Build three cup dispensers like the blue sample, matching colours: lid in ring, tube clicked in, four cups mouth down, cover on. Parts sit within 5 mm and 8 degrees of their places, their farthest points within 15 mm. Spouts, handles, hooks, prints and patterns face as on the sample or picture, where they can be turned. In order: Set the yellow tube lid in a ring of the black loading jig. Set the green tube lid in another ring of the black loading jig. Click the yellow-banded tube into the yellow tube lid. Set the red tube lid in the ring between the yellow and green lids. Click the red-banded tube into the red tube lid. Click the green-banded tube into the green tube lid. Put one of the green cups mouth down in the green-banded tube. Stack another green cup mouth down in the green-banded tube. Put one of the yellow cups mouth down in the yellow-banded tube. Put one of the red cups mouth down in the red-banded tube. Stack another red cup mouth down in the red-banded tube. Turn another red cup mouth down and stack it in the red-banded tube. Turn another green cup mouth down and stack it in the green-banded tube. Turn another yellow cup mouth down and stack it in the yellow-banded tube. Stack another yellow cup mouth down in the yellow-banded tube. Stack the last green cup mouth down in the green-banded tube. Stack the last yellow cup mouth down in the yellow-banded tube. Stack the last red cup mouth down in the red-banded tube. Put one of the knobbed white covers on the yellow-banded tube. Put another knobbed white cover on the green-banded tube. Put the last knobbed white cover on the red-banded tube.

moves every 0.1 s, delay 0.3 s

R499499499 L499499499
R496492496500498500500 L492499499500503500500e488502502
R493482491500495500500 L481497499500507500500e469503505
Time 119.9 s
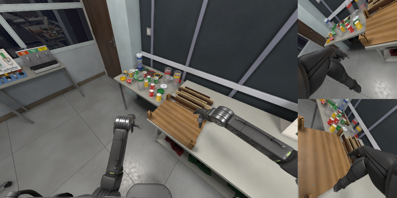C545 R576633336500600500503500600081t513490603i518589604m503590605r489590602l476588586e618586250 L473647336500600500497500400081t513510603i518411604m503410605r489410602l476412586e459628243 E501546

R490472487500492500500 L467493498500512500500e444503508
R487466485500491500500 L456488498500516499500e422498510
R487464484500490500500 L450481497500519499500e409489512
R487465484500490500500 L449474496500521499500e403477514
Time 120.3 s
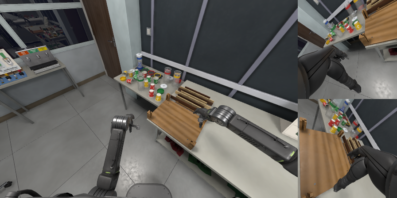C545 R574627333500600500496500600081t513490603i518589604m503590605r489590602l476588586e620583249 L466646336500600500488500401081t513510603i518411604m503410605r489410602l476412586e450628244 E501546

R488465484500490500500 L453465495500520500500e405466514
R488465484500490500500 L458458494500519500500e411456515
R488466484500490500500 L465452494500517500500e420448515
R489468485500490500500 L471447494500515499500e429442515
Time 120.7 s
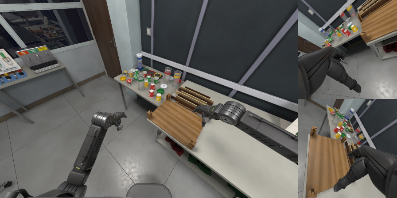C545 R570615328500600500484500599081t513490603i518589604m503590605r489590602l476588586e624576248 L450637335500600501464500407081t513510603i518411604m503410605r489410602l476412586e418622249 E501546

R492475488500493500500 L477444493500513499500e438437514
R495486493500496500500 L481443493499511499500e447435513
L485448493499509500500e459440510
L488456495499507499500e471450507
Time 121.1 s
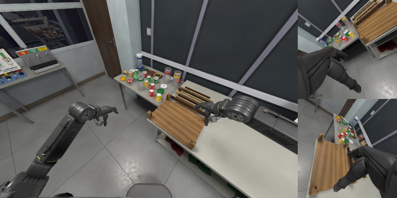C545 R566605323500600501474499597081t513490603i518589604m503590605r489590602l476588586e625570247 L440619333500600501448501414081t513510603i518411604m503410605r489410602l476412586e392603254 E501546

L492469496500505499500e482466503
Le491482501
hold
hold
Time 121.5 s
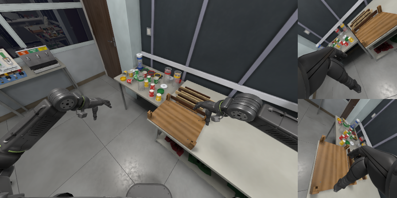C545 R566604323500600500473500596081t513490603i518589604m503590605r489590602l476588586e625569247 L437606332500600500442500419081t513510603i518411604m503410605r489410602l476412586e380585256 E501546

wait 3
R500499498 L500499498
R501498498
hold
hold
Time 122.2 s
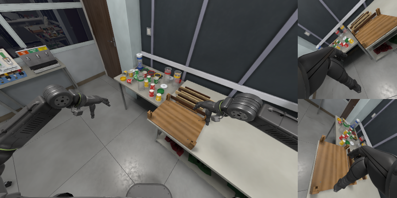C545 R566604323500600500473500596081t513490603i518589604m503590605r489590602l476588586e625569247 L436604332500600500441500419081t513510603i518411604m503410605r489410602l476412586e379583256 E501546

hold
R500501499 L500500499
R499505499e499507501 L500505499e501506501
R499513498e499515501 L500513499e501514501
R500522498e500522501 L500522498e501522500
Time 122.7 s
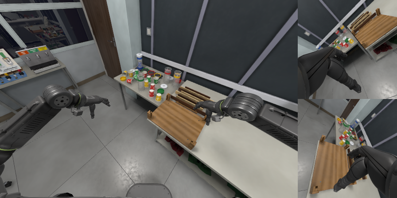C545 R566604323500600500474500596081t513490603i518589604m503590605r489590602l476588586e626569247 L436604332500600500441500419081t513510603i518411604m503410605r489410602l476412586e379583256 E501546

R500529499e500527500 L500529499e500527500
R500532499e500529500 L500531499e500529499
R500530499e499529500 L500530499e501529500
R500526499e500527501 L500526499e501527501
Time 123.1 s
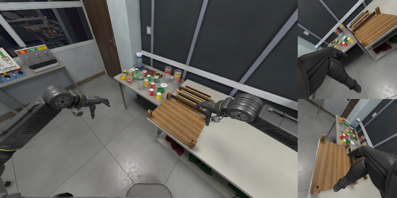C545 R566605323500600500474500596081t513490603i518589604m503590605r489590602l476588586e626569247 L436605332500600500441500419081t513510603i518411604m503410605r489410602l476412586e379584256 E501546

R500523499e500527501 L500523499e500526501
R500519499e500526502 L500519499e500525503
R500512499e500518502 L500512499e500517503
Re500509501 Le500509502
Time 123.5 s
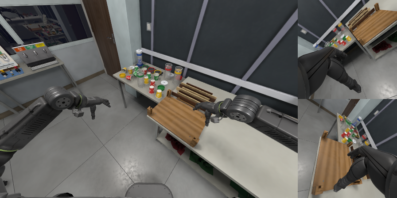C545 R566605323500600500474500596081t513490603i518589604m503590605r489590602l476588586e626569247 L436606332500600500441500419081t513510603i518411604m503410605r489410602l476412586e379584256 E501546

hold
R500500498
hold
hold
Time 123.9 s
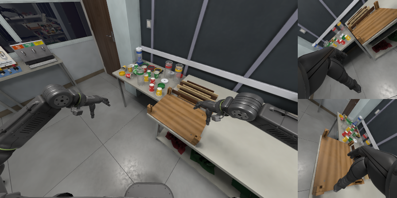C545 R566603323500600500473500596081t513490603i518589604m503590605r489590602l476588586e626569247 L436604332500600500441501419081t513510603i518411604m503410605r489410602l476412586e379583257 E501546

hold
B501502499
B504506498
B508511496
B512516494
B515520491
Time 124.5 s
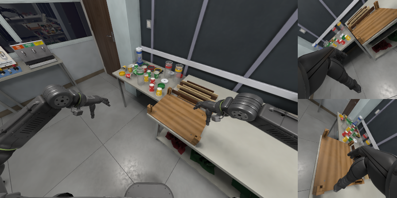C545 R566604323500600500473499596081t513490603i518589604m503590605r489590602l476588586e625569248 L436604332500600500441500419081t513510603i518411604m503410605r489410602l476412586e379583257 E501546

L497500500 B518525490
B521530488
B525534486
B528537485
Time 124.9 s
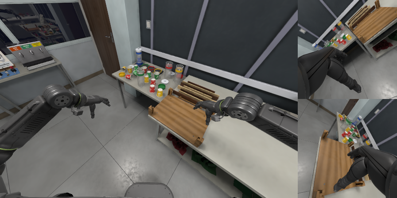C545 R566604323500600500473500596081t513490603i518589604m503590605r489590602l476588586e625569247 L436604332500600500441500419081t513510603i518411604m503410605r489410602l476412586e379583257 E501546

B530541484
B533545482
B535548480
B538551479
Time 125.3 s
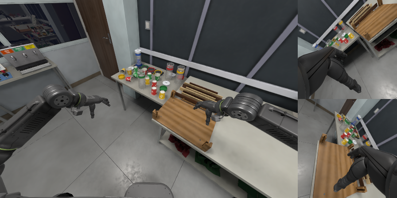C545 R566604323500600500474500596081t513490603i518589604m503590605r489590602l476588586e623569249 L436604332500600500441500419081t513510603i518411604m503410605r489410602l476412586e377583260 E501546

B539553479
B541555478
B542557477
B544558476
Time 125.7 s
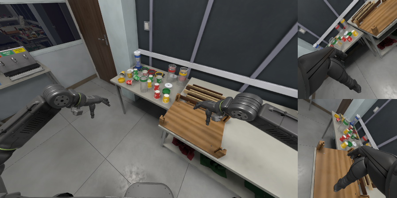C545 R566604323500600500473500596081t513490603i518589604m503590605r489590602l476588586e623569249 L436604332500600500441500419081t513510603i518411604m503410605r489410602l476412586e377583260 E501546

B544559476
L500500499 B545560475
B545560475
B545559476
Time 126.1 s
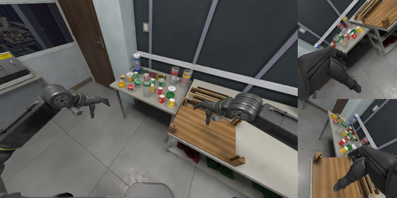C545 R566604323500600500474500596081t513490603i518589604m503590605r489590602l476588586e623569249 L436604332500600500441501419081t513510603i518411604m503410605r489410602l476412586e377583260 E501546

B544559476
B543558476
B542557477
B540555478
